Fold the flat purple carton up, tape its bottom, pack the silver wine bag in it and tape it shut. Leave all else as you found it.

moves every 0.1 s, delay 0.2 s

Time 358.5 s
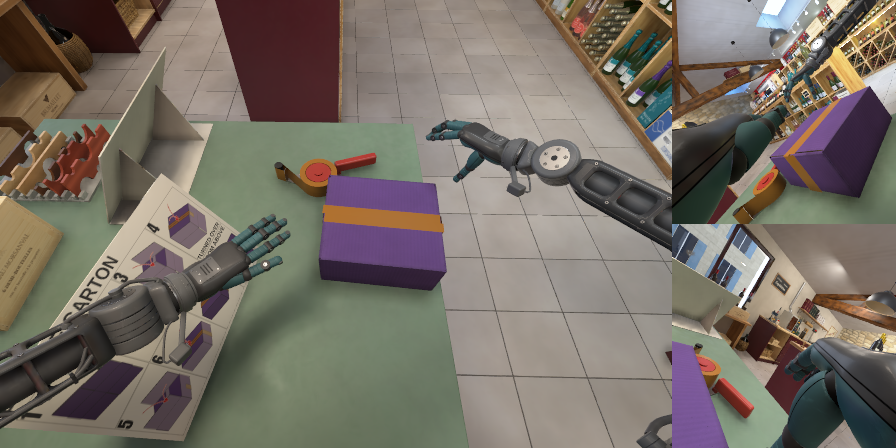C557 R566629377460585535446447566096t515488623i521606624m504606626r487607622e639587266 L461635310535586538437551441029t556396575i526359600m504347602r482355597e380568214 E475558

R534499478506496501500
R540500474506496501500
R538500476506496501500
R528499483505496501500
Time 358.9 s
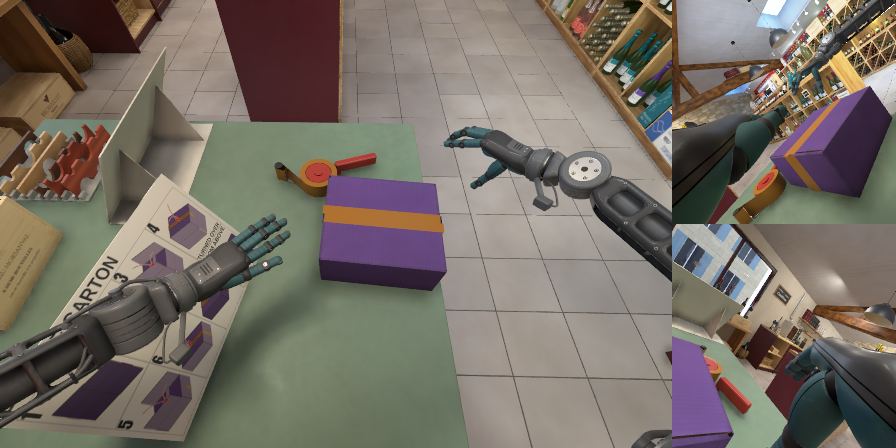C557 R578628369457582539444442560096t515488623i521606624m504606626r487607622e639603250 L461635310535586538437551441029t556396575i526359600m504347602r482355597e380568214 E475558

R518500489503497501500
R509500494
hold
R500500500
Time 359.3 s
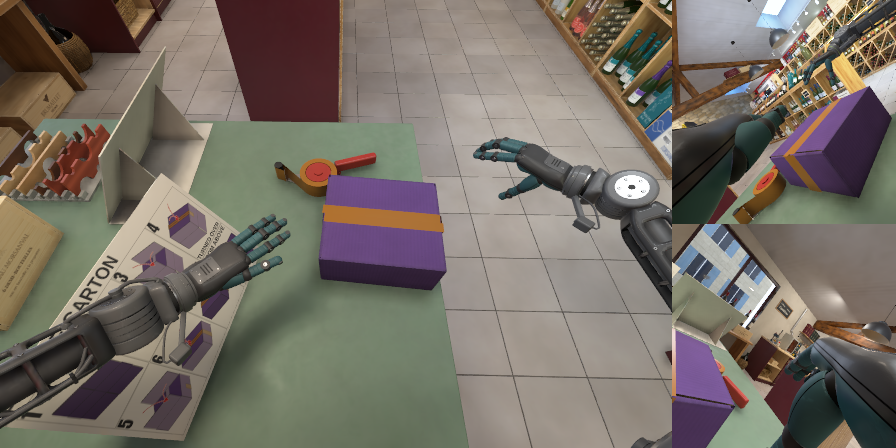C557 R588628362455579542442438554096t515488623i521606624m504606626r487607622e636609244 L461635310535586538437551441029t556396575i526359600m504347602r482355597e380568214 E475558

hold
R500500500
hold
hold
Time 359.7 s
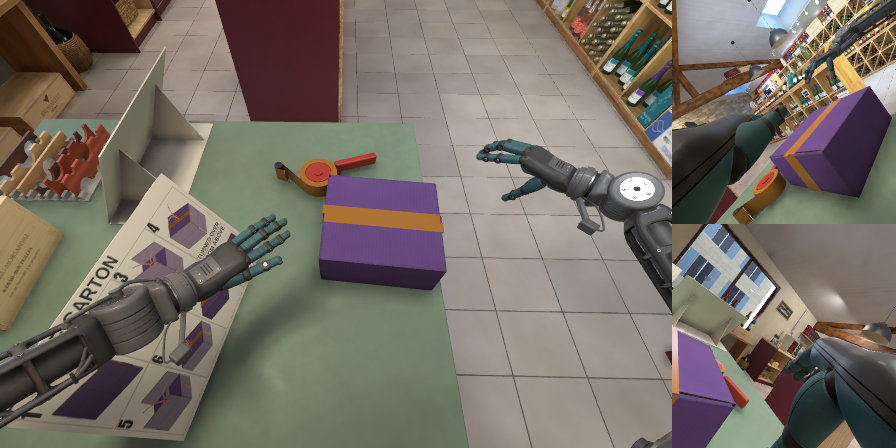C557 R589628362454579542442438553096t515488623i521606624m504606626r487607622e636609243 L461635310535586538437551441029t556396575i526359600m504347602r482355597e380568214 E475558

hold
hold
hold
hold
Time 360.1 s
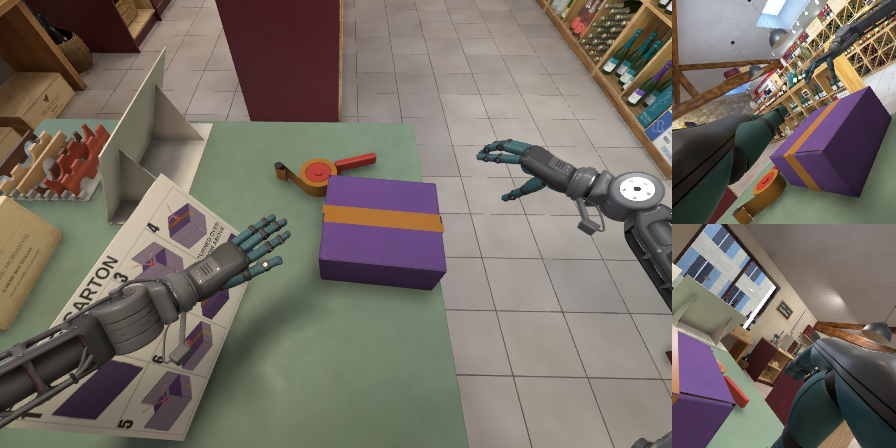C557 R589628362454579542442438553096t515488623i521606624m504606626r487607622e636609243 L461635310535586538437551441029t556396575i526359600m504347602r482355597e380568214 E475558

hold
hold
hold
hold
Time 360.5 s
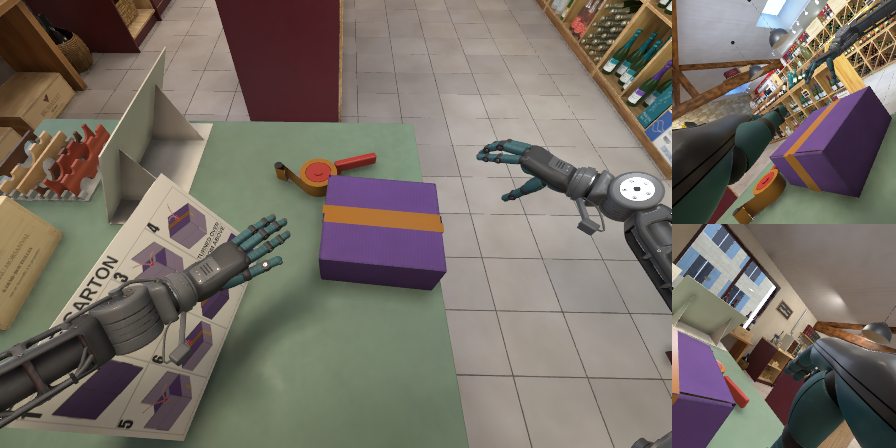C557 R589628362454579542442438553096t515488623i521606624m504606626r487607622e636609243 L461635310535586538437551441029t556396575i526359600m504347602r482355597e380568214 E475558

done
